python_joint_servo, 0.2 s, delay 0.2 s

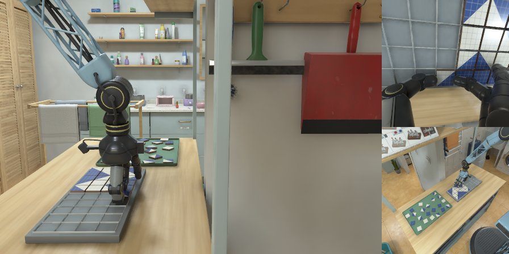R joints 20 60 22 92 -21 34 -88, 769 -31 28, -2 13 -99, -12 98 13, 32, tips 0 -29 157, 30 110 168, 0 26 161, -30 109 168. Torso joints 665. Camera 1041 -839 364, -10 98 -18, 99 10 0
arm.servo_j([0.355, 1.047, 0.378, 1.602, -0.367, 0.594, -1.538])
arm.gripper.move(0.032)
arm.move_thumb(0.000, -0.029, 0.157)
arm.move_index(0.030, 0.110, 0.168)
arm.move_middle(0.000, 0.026, 0.161)
arm.move_ring(-0.030, 0.109, 0.168)
torso.move(0.665)

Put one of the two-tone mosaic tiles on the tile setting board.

arm.servo_j([0.352, 1.039, 0.375, 1.606, -0.368, 0.596, -1.534])
arm.gripper.move(0.038)
arm.move_thumb(0.000, -0.031, 0.157)
arm.move_index(0.030, 0.111, 0.167)
arm.move_middle(0.000, 0.030, 0.161)
arm.move_ring(-0.030, 0.110, 0.167)
